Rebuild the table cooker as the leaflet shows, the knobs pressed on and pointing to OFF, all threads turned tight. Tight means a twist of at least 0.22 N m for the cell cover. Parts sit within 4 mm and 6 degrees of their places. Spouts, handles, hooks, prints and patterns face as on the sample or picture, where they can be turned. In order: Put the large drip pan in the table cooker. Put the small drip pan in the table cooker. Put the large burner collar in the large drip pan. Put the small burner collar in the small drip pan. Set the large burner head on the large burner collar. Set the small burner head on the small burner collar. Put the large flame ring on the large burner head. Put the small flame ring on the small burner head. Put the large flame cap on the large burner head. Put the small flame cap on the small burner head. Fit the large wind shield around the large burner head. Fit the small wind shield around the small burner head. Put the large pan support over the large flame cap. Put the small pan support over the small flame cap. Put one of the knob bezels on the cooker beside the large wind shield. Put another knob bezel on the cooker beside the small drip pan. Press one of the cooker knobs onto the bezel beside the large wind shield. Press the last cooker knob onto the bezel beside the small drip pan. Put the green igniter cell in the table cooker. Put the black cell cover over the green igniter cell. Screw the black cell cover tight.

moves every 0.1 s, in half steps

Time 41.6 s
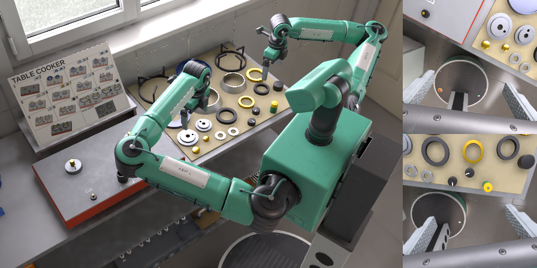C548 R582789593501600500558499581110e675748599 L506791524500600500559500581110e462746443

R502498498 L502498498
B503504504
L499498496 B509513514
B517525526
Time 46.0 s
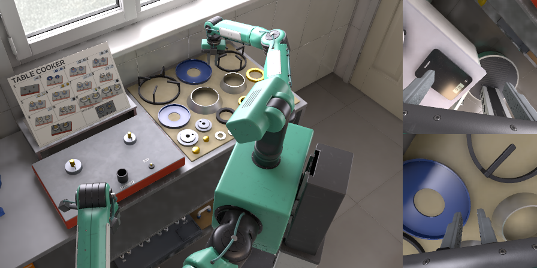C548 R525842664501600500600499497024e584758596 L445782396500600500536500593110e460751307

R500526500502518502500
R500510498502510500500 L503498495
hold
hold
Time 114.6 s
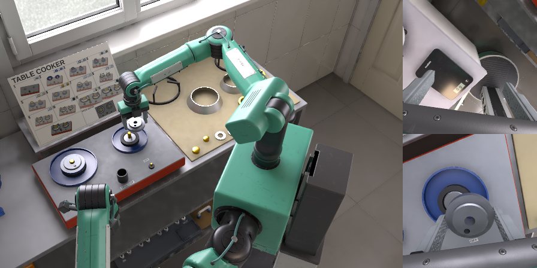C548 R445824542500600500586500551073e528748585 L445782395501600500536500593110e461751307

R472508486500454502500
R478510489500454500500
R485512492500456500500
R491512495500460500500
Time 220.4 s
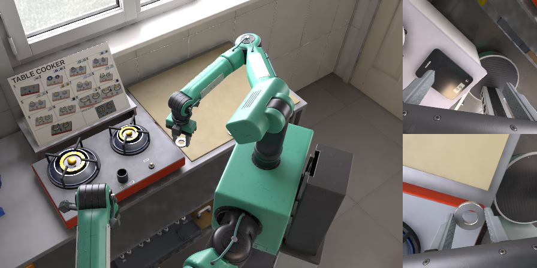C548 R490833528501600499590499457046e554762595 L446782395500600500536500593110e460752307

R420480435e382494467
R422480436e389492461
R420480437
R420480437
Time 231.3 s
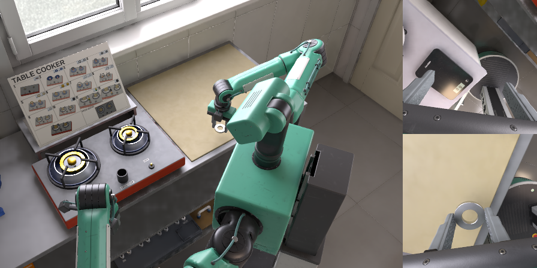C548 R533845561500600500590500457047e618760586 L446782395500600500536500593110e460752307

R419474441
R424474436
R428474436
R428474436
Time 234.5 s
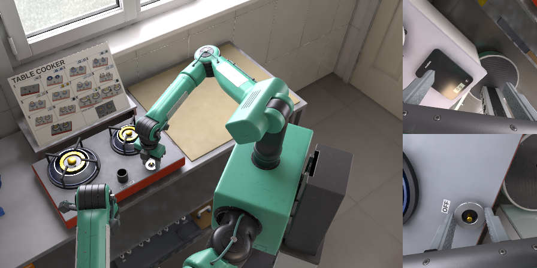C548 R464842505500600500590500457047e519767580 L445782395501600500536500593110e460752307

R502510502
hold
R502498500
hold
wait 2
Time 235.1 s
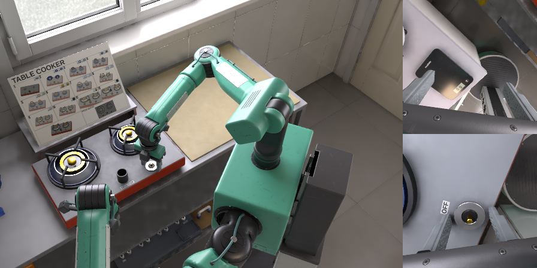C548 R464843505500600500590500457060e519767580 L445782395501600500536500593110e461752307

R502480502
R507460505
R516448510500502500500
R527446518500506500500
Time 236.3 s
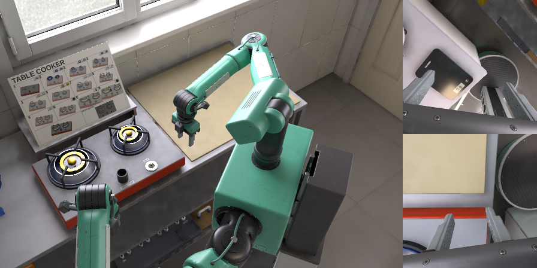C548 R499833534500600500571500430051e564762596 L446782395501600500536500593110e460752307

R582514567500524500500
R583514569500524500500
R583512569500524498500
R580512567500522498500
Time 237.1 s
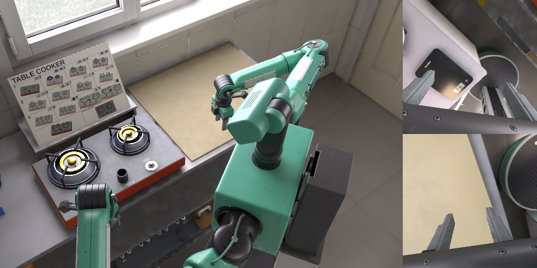C548 R536839563500600500541500409051e621760584 L446782395501600500536500593110e460752307

R592512551500524500500e602488435
R592512549500522500500e587484433
R594514549500524500500e581486430
R590514548502524500500e573492431
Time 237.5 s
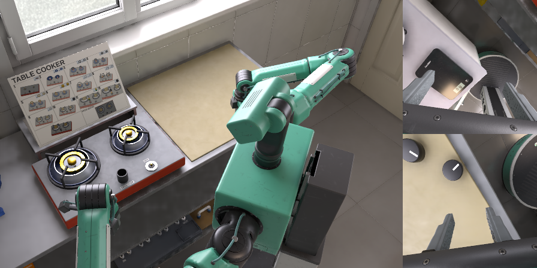C548 R556842575500600500524500403051e642757569 L446781395501600500536500593110e460751307

R581516541502522500500
R567518533500522500500
R544516524500518500500
R524512513500512500500
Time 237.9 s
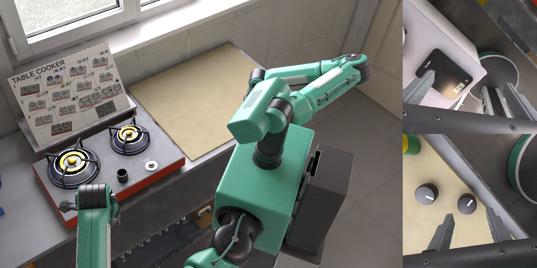C548 R569846582500600500510500400051e652755558 L446781395500600500536500593110e460752307

R513506506
hold
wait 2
R500498498
hold
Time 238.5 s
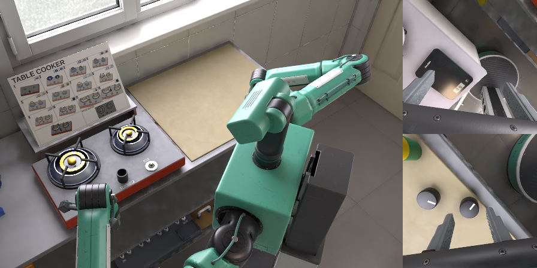C548 R570846582500600500509500400051e652755558 L446782395500600500536500593110e460752307

R497498496
hold
hold
hold
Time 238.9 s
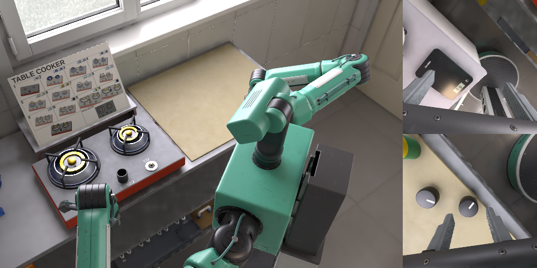C548 R569846582500600500509500400051e652755558 L446782395500600500536500593110e460752307

R502510500
R502522502502500498500
R502524502
R502520500e497506507
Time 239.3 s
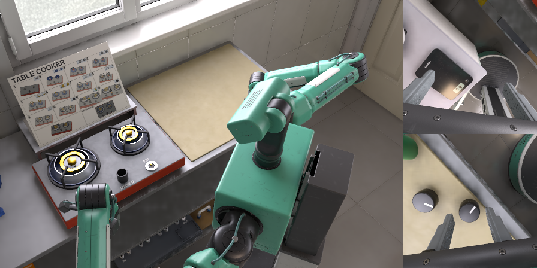C548 R569851582501600501509501400051e650755560 L446782395501600500536500593110e460752307

R502514498e500510502
R502508498e498506502
Re498500502
hold
hold
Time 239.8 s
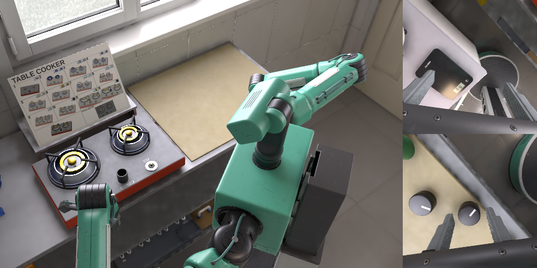C548 R570853582501600501509501400051e650756561 L446782395500600500536500593110e460752307

R502498500500500500460
R502500500500500500460
R502500498500500500462
hold
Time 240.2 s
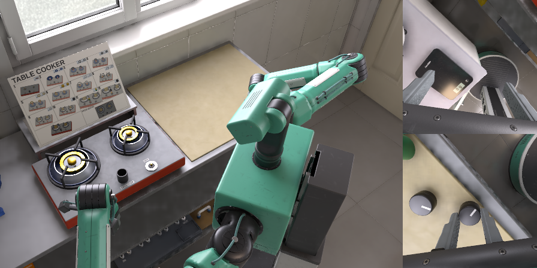C548 R570853582501600501509501400034e650756561 L446782395500600500536500593110e460752307

hold
hold
R497488496
R493476493
R484464490
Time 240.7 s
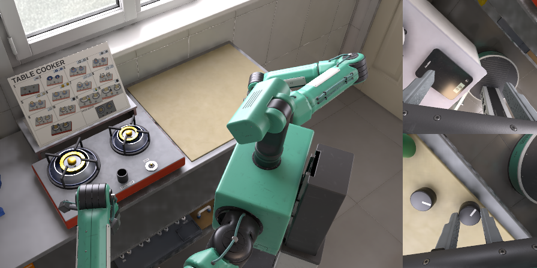C548 R568849581501600501509501400034e650756560 L446782395500600500536500593110e460752307

R473460484500498500500
R456464474500492500500
R441472466500486500500e465512539
R432480461500478500500e455518549
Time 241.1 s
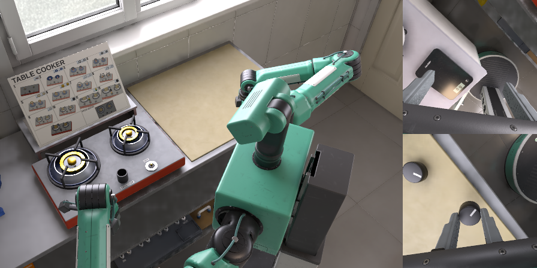C548 R557842575501600501516501401034e646756565 L446781395500600500536500593110e460752307

R428482460500472500500
R428484460500468502500
R429484458500464500500
R429484458500462500500
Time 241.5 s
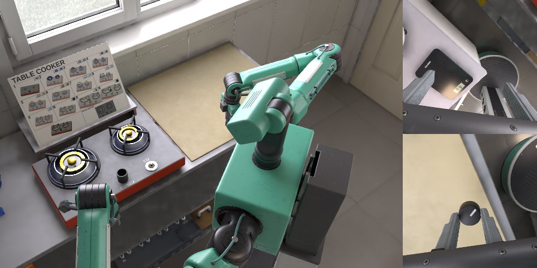C548 R541839566501600501541501409034e632759578 L446782395500600500536500593110e460752307

R431484457498462500500
R431484455498462502500
R433484453500462502500
R434484449500462500500
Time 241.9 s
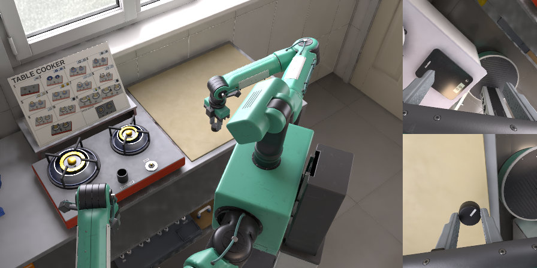C548 R525836556500600500566500425034e613761588 L446781395500600500536500593110e460752307

R436484449500464500500
R438484448500464500500
R438484446500462500500e393502526
R440484446500462500500e391496518
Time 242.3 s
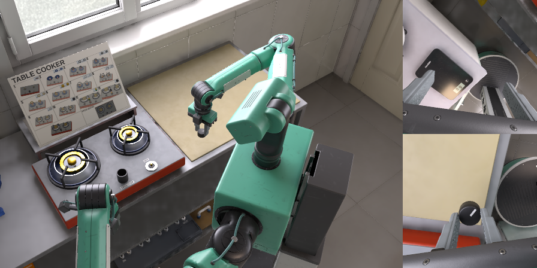C548 R511833544501600501584500446034e590762595 L446782395500600500536500593110e460752307

R437484444500462502500
R437484444500462502500
R438484446500462500500
R438484448500462500500
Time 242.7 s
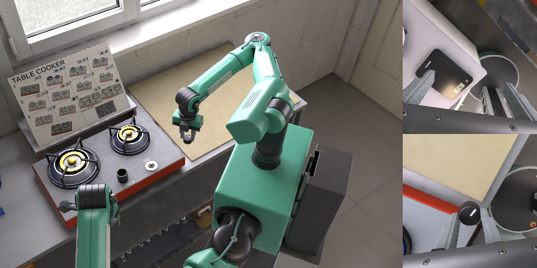C548 R497830532500600501596500473034e567762596 L446782395500600500536500593110e460752307

R438484446498462500500
R438484446498464500500e400488482
R438484448500464500500
R438484448500462502500
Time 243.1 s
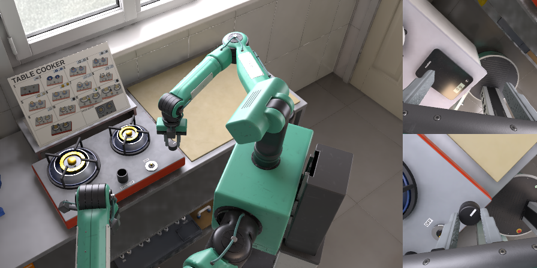C548 R483827520501600500600499502034e545760592 L445782395500600500536500593110e460752307

R436484449500462502500
R436482449500462500500
R438484448500464500500
R436484449498464502500
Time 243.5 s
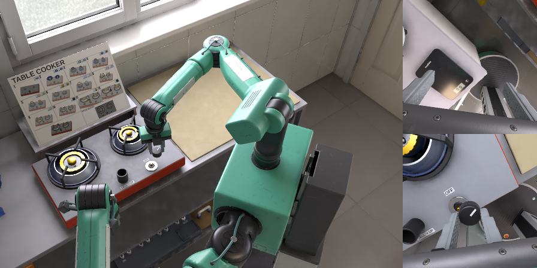C548 R468824509500600500595500530034e526759584 L445782395501600500536500593110e460752307

R436484449498462502500e427488454
R436484449500462500500
R436486451500462500500
R436490451500462502500
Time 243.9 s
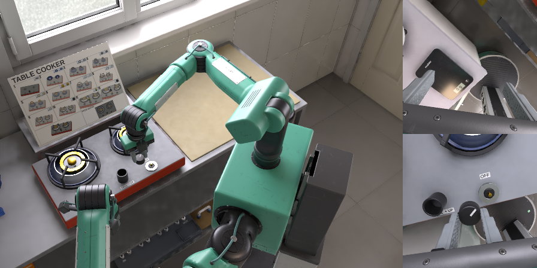C548 R453821497500600500582500557034e510756574 L445782395501600500536500593110e461751307

R436492451500462502500
R434496449500462500500
R434498451498464500500
R434498451498464502500
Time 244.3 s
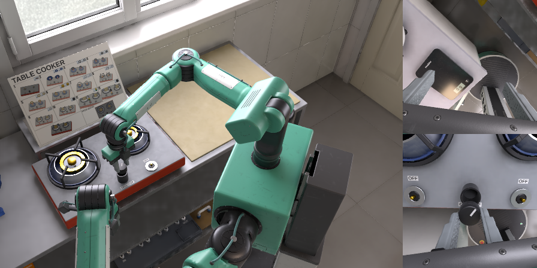C548 R438821486501600499563500578034e497757562 L445782395501600500536500593110e461751307

R434500451500462502500
R437506453500462502500
R437512453500462502500
R439520454500464502500
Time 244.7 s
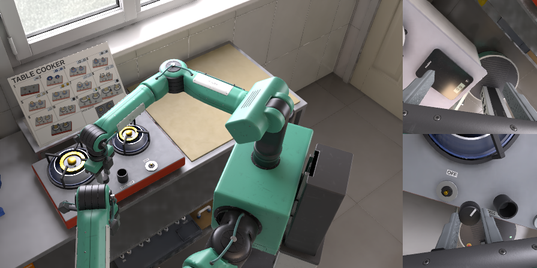C548 R424823474500600500538500593034e487759547 L445782395500600500536500593110e461751307

R444528460500464500500
R460530471498468500500
R473530480498474502500
R486524490500482502500
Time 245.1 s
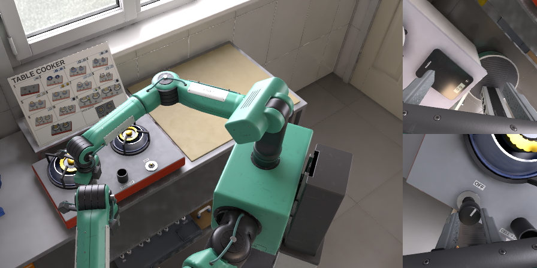C548 R415830468500600499516501599034e481763536 L445782395501600500536500593110e460751307

R495514495500486502500
R500506498
hold
R502498502
hold
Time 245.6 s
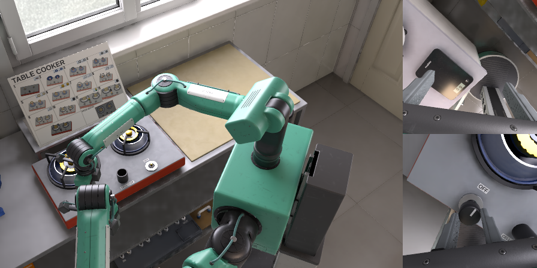C548 R415832467500600499512501599034e481764534 L445782395501600500536500593110e460751307

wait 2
R505498503
hold
R505496503
hold
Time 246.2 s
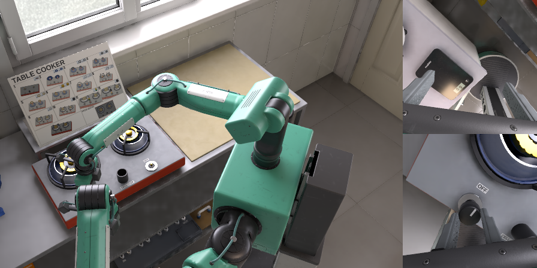C548 R415832468500600499512501599034e481764535 L445782395501600500536500593110e460751307

hold
hold
R502500502
R504506501
R504510501
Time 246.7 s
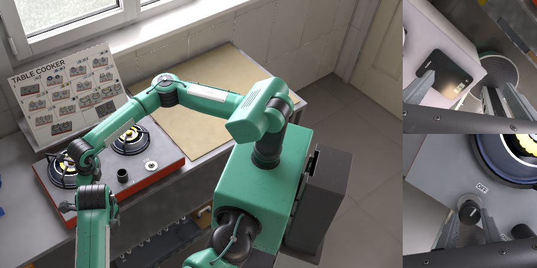C548 R415833468500600499512501599034e481764535 L445782395501600500536500593110e460751307

R504510499
R504508499
R502508502
R502510502
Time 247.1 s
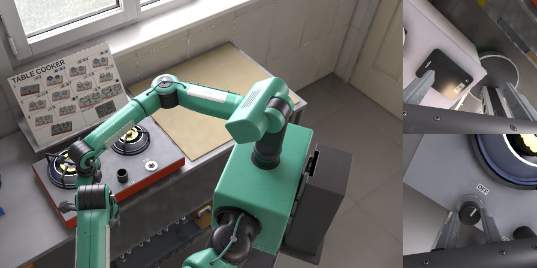C548 R415835468500600499512501599034e481766535 L445782395501600500536500593110e460751307

R502510502
R502508502
hold
hold
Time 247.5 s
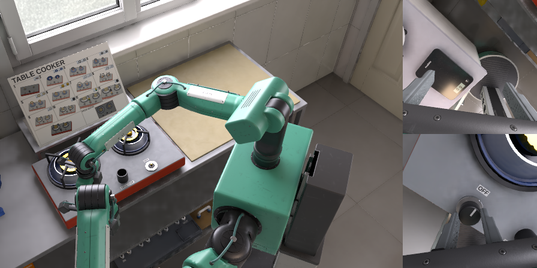C548 R415837468500600499512501599034e481767534 L445782395501600500536500593110e460751307

hold
R502506502
R502514502
R502516502
R502522502
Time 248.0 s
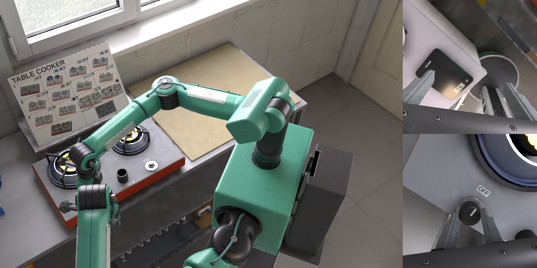C548 R415837468499600499512501599034e481767534 L446781395500600500536500593110e460751307

R502526502500500498500
R502530502
R504532501
R504534501
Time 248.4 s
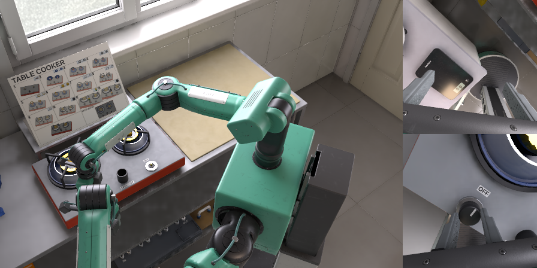C548 R415838468500600499512501599034e481768534 L446782395500600500536500593110e460751307

hold
hold
R504524501
R504516501
R504508501
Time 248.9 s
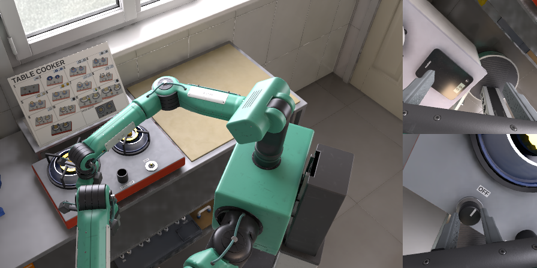C548 R415838468500600499512501599034e481768534 L445782395501600500536500593110e460751307

R504502501
R504496501
R504494501
R504492501
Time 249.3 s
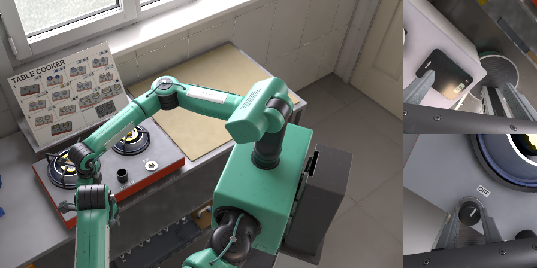C548 R415838468500600499512501599034e481767534 L445782395501600500535500593110e460751307

hold
hold
R504496501
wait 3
R504496501500500500513
hold
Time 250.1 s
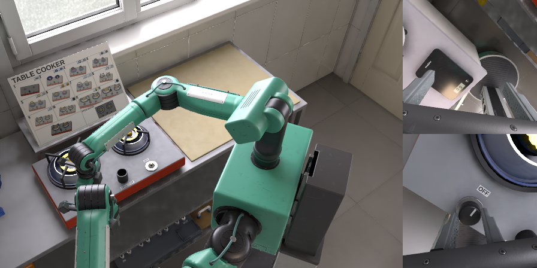C548 R415837468500600499512501599046e481767535 L445782395501600500536500593110e460751307

hold
hold
R502494502
R507474505
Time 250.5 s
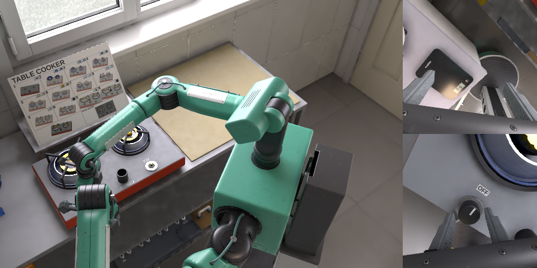C548 R415837468500600499512501599047e481767535 L445782395501600500536500593110e461751307

R516454512
R532448524500502500500
R552454539500504500504
R569466555500508500500
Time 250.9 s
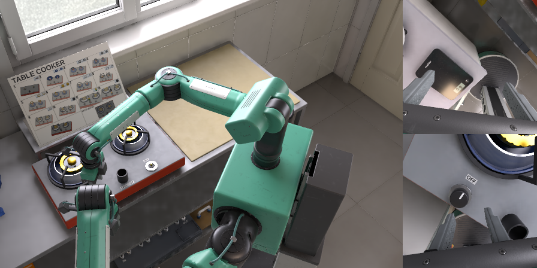C548 R421827473500600499514501599048e485761543 L445782395501600500536500593110e460751307

R582480565500512500500
R587490568500516498500
R587496570500518498500
R587500570500518498500
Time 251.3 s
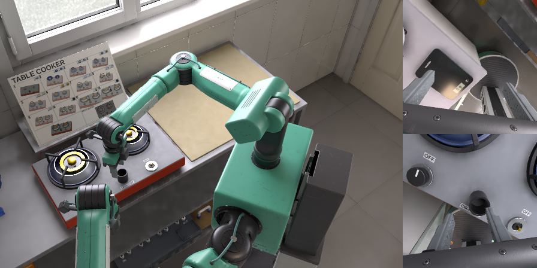C548 R439824488500600499525501597051e498759562 L446782395501600500536500593110e461751307

R589502568502518498500
R589504568502518498500
R587508568500518500500
R587510570500518500500
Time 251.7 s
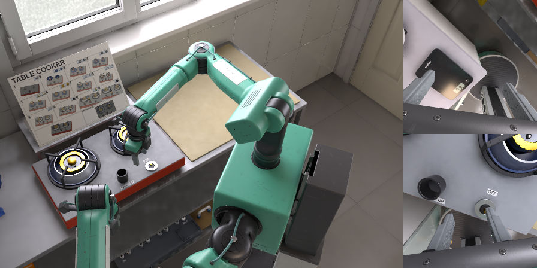C548 R458825503500600500538501593051e515760577 L445782395501600500536500593110e461751307

R587512568500518498500
R587514568500518498500e594502551
R587514568500518498500e600498546
R587512568500520500500
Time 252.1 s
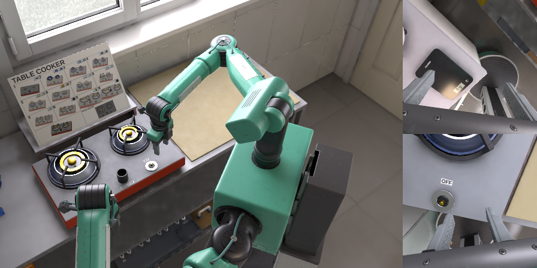C548 R476828518500600499550500587051e536760589 L446782395501600500536500593110e461751307

R584512567500520500500
R586512566502518498500
R584512567502518498500
R584514565500518500500
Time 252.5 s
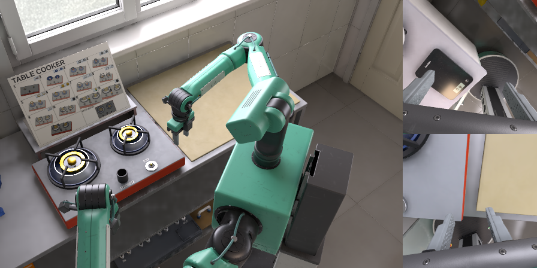C548 R495830533500600500562500578051e563762596 L446782395501600500536500593110e461751307

R584514565500518500500
R584512567500518500500
R584512565500518500500
R584512565502518498500
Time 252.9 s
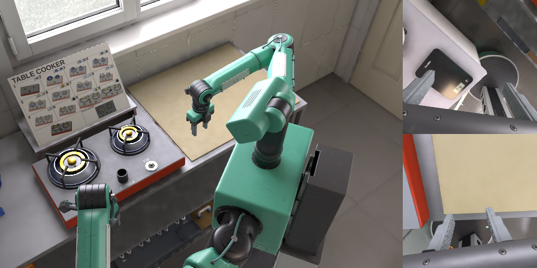C548 R513833548500600500572500569051e593762594 L446782395501600500536500593110e460751307

R582512565502518498500
R584514565500518500500
R584512567500518500500e614488453
R584512567500518500500e604494449
